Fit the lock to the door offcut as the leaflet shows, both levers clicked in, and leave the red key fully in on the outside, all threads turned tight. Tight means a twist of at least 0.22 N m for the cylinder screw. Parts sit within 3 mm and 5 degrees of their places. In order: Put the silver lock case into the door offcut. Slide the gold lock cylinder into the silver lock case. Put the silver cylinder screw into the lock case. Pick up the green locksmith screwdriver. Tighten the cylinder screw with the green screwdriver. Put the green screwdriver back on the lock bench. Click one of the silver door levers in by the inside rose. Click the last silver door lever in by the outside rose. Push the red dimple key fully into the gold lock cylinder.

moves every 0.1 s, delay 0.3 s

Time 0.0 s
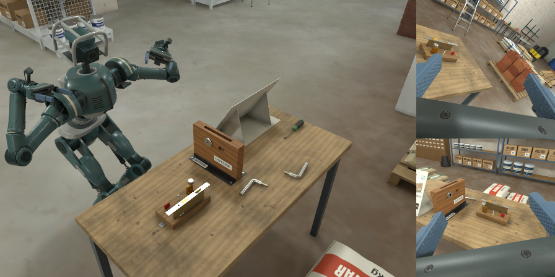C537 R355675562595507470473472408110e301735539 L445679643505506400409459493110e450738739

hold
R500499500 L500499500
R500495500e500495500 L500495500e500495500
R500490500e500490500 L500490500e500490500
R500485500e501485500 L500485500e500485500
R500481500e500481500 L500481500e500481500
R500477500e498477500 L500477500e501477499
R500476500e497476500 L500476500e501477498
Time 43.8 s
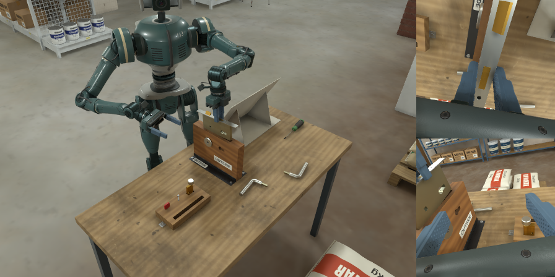C537 R468712555587517454454500411102e356713618 L517710570504600495569501572022e549667640

L500504499502500503500
L500502500
L500499501501500501500
L500498501
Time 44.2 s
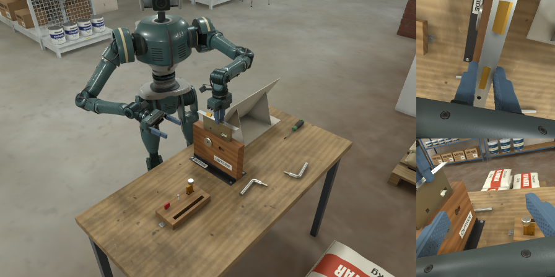C537 R468712555587517454454500411102e356713618 L518712569500600498569501572022e548668639

hold
hold
L500509500501500501500
L500520500501500502500
L500526500
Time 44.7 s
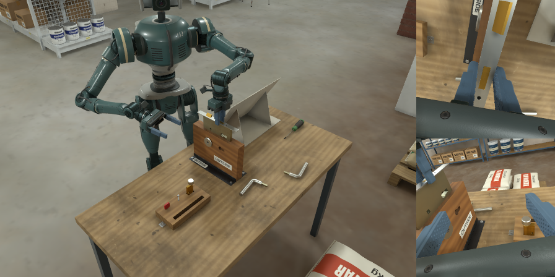C537 R468712555587517454454500411102e356713618 L518713569500600499569501572022e548668639

L500525501
L500523501500500501500
L500519501
L500511501
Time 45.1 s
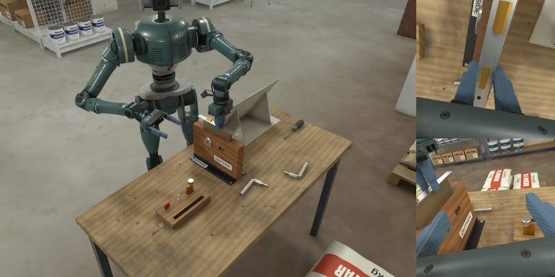C537 R468712555587517454454500411102e356713618 L518722569498600499569502572022e547673639

hold
hold
L499499500500500500517
hold
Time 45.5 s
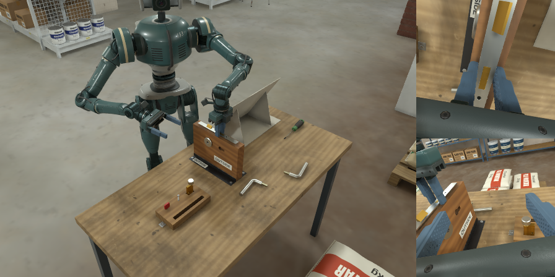C537 R468712555587517454454500411102e356713618 L518729569498600499569502572022e547676640

hold
hold
hold
hold
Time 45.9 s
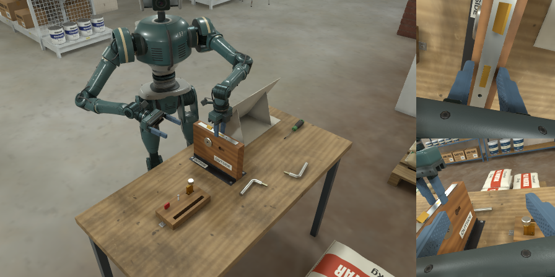C537 R468712555587517454454500411102e356713618 L518728569498600499569502572039e547675640

hold
hold
L501502500
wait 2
R502510493501501502460e503497494 L500488500
R504521484503502505460e508497489 L501474500
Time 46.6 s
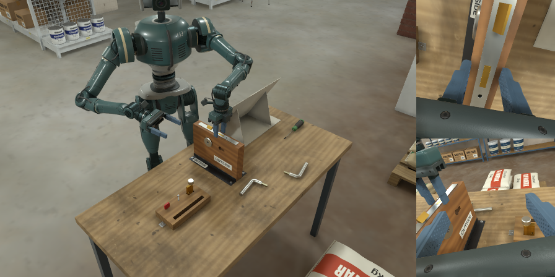C537 R468712555587517454454500411102e356713618 L518729569498600499569502572039e547676640

R503532475506503510460e513499486 L506464502500498501500
R501542470508504514460 L512462506500495502500
R501548466508505515467 L522471511499487504500
R503549465508505514500 L529483515498479507500
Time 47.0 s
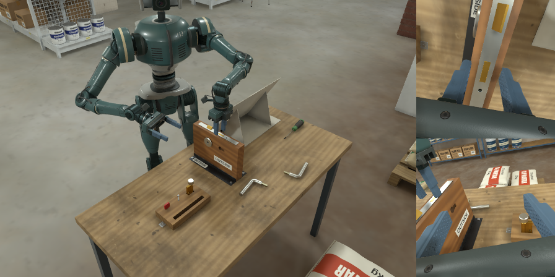C537 R469718550585523453452500412087e359712614 L518722569498600499569502572039e549671640

R510543467506504511500 L531494516497475508500
R516535472504503507500 L528499514497474508500
R516525479 L525501512497474508500
R513514487 L523503511497474508500
